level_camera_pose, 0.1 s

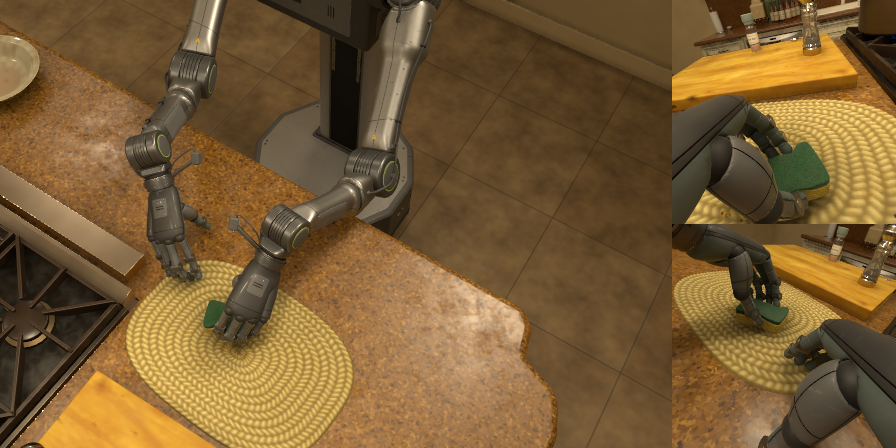R -279 1389 792, 40 91 -10, -8 -7 -99, 114, tips 18 -13 147, 25 124 148, 5 125 149, -15 125 145, -33 123 122. L -208 1380 623, -42 91 -3, 20 13 97, 46, tips 19 -21 149, 25 -85 149, 5 -85 149, -15 -81 146, -33 -81 130. Camera 1414, 1 85 53, 100 -2 0
R430847448540591490492493401114t500500500i500500500m500500500r500500500l500500500 L448845406458591497520513597046t500500500i500500500m500500500r500500500l500500500

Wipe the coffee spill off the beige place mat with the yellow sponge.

R430848448541591492492495400114r499499500 L460846403458591498521512597032t499494499i500503500m500502499r500502500
